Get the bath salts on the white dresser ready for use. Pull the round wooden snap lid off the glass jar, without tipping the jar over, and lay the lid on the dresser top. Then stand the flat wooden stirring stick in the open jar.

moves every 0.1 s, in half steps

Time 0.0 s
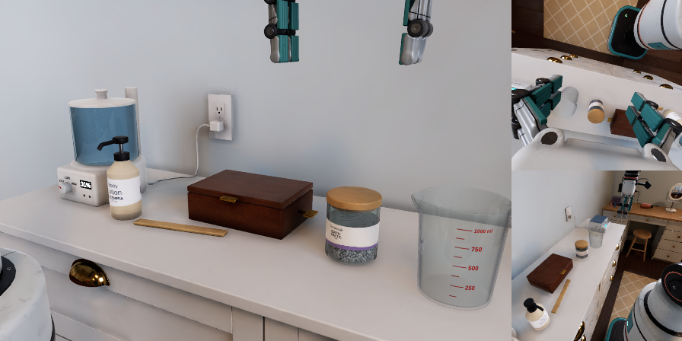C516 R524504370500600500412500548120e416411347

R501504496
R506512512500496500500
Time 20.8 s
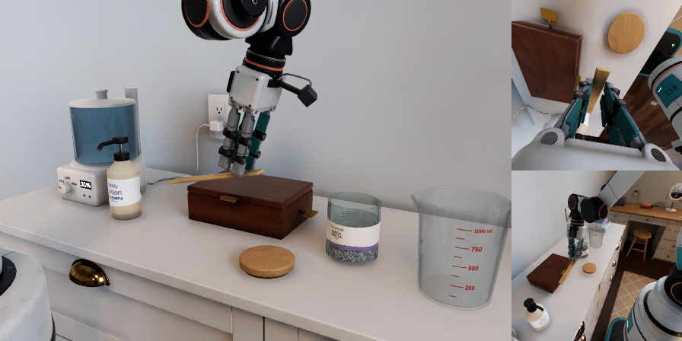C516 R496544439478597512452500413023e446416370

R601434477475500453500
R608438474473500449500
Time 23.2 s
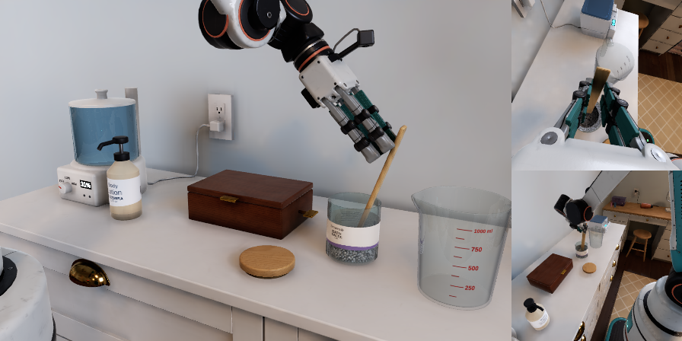C516 R549538427558575468452500412023e453422380

R500536497
R500528497
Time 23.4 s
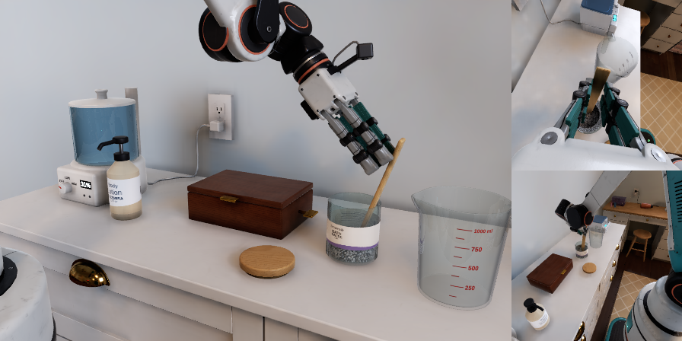C516 R549542427558575468452500412023e455423382

R501526498
R501516498
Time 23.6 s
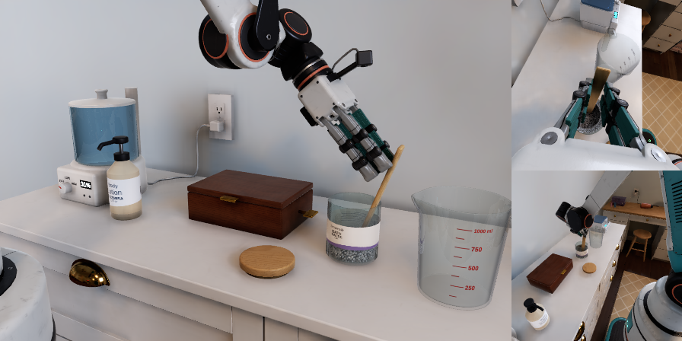C516 R549545427558575468452500413023e456424383

hold
hold
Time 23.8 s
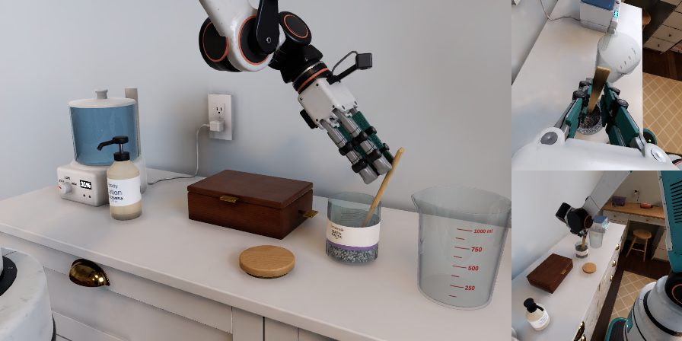C516 R549545427558575468452500413023e456424383

hold
R502504497500500500540
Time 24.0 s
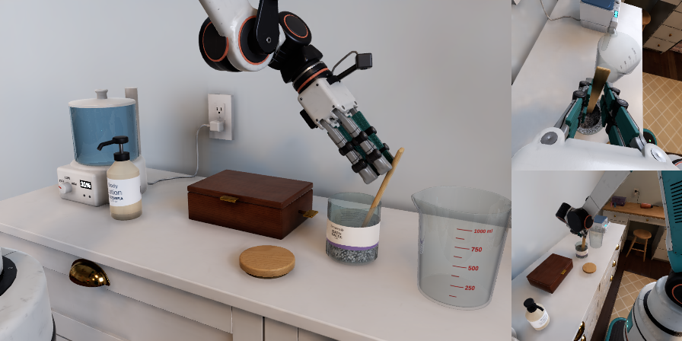C516 R549545427558575468452500413023e456424383

R501504498500500500540
R501502498500500500540
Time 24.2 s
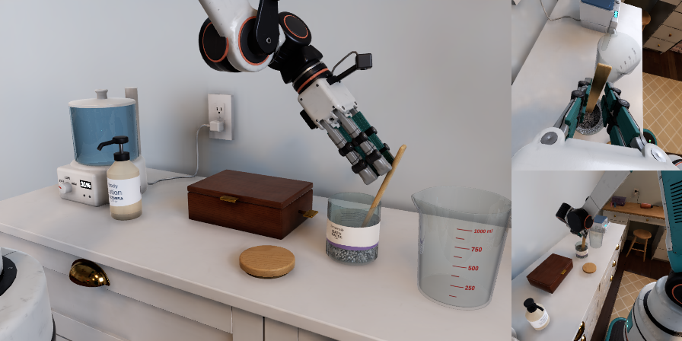C516 R549545427558575468452500413034e456424384

R501502498500500500540
R502502497500500500540
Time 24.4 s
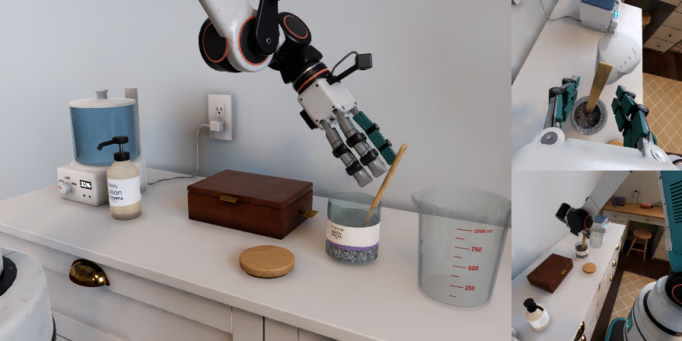C516 R549545427558575468451500413075e456424384

R502502497500500500525
hold
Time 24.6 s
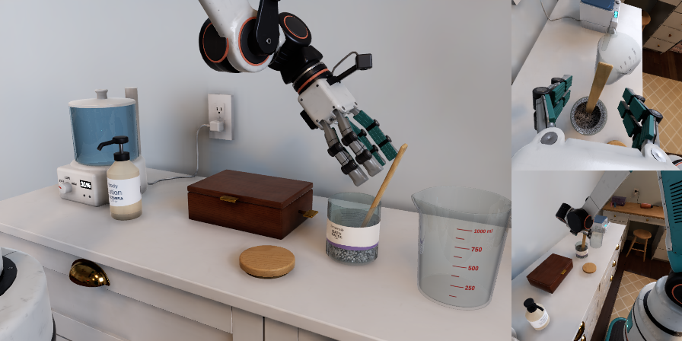C516 R549545427558575468451500413100e456424384

hold
R501502498
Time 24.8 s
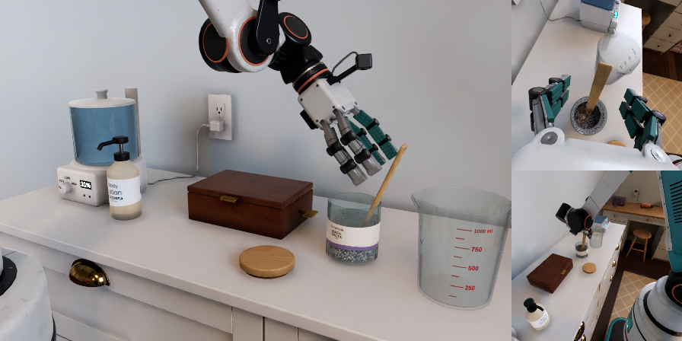C516 R549545427558575468451500413100e456424384

hold
R497496500
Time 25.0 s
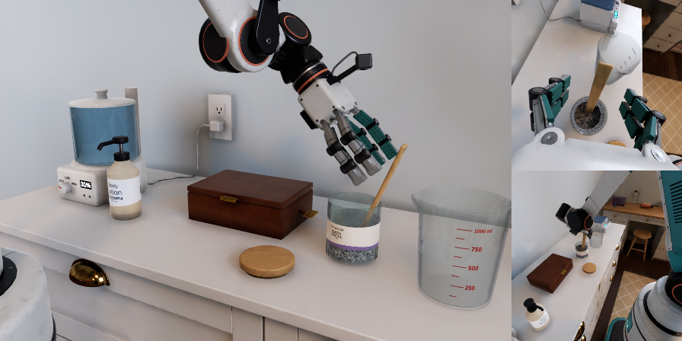C516 R549545427558575468451500413100e456424384

R488484506
R478470509
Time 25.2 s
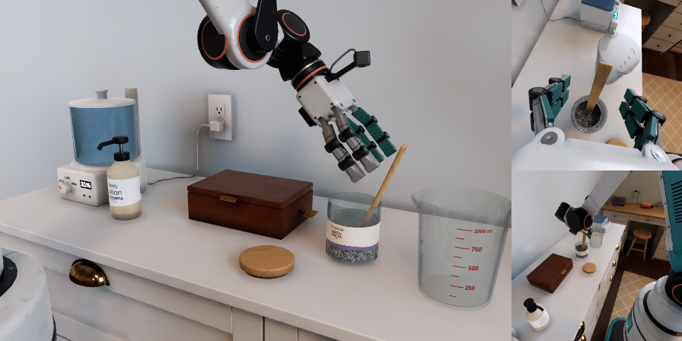C516 R548543428558575468452500413100e455423383

R477456510
R480450510
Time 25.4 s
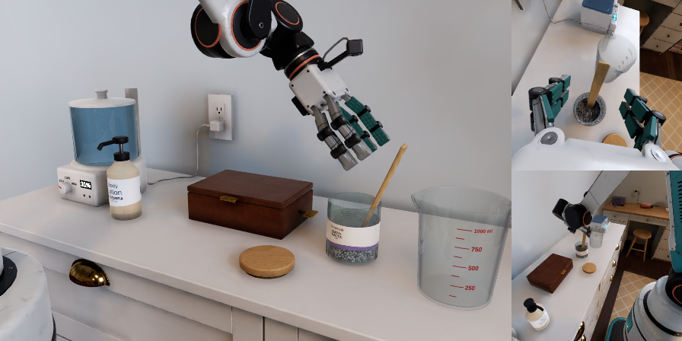C516 R545538429558575468451500413100e451421381

R482446507
R486450505
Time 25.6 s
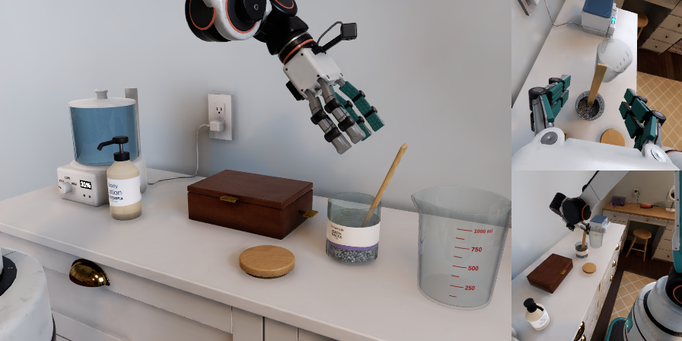C516 R543532431558575468451500413100e447419377

R490464503
R496480502
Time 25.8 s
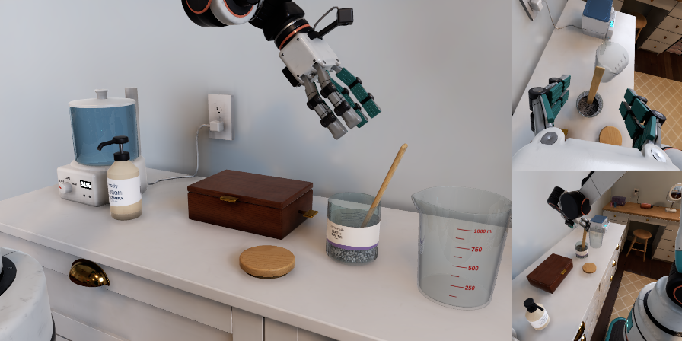C516 R541527431558575468451500413100e445418375

R500492500
hold
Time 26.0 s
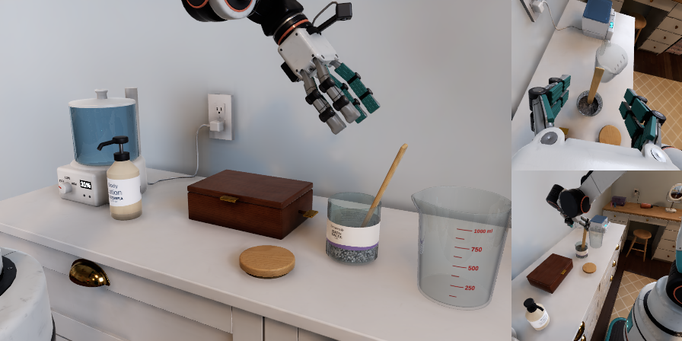C516 R541526431558575468451500413100e444417375

hold
hold
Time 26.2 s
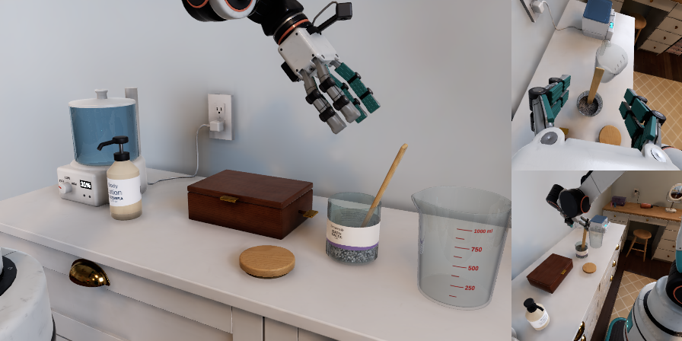C516 R541526431558575468451500413100e444417375

hold
hold
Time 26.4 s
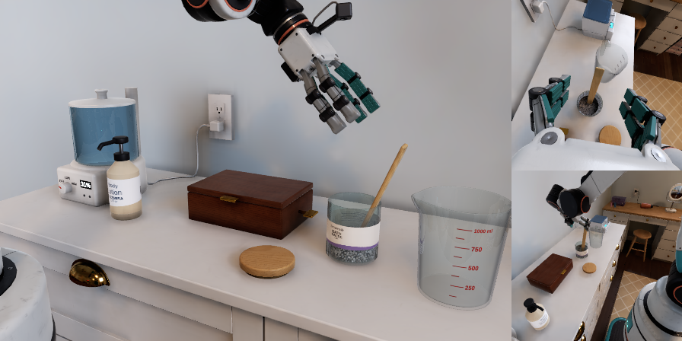C516 R541526431558575468451500413100e444417375

hold
hold
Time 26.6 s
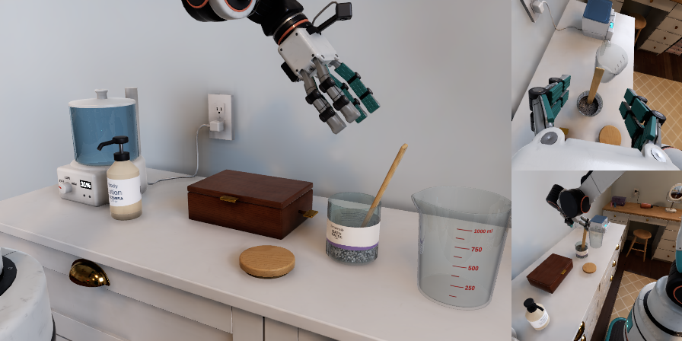C516 R541526431558575468451500413100e444417375

hold
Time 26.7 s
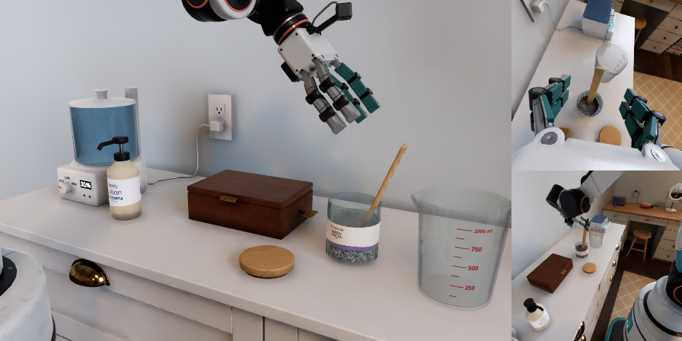C516 R541526431558575468451500413100e444417375

hold
hold
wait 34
done
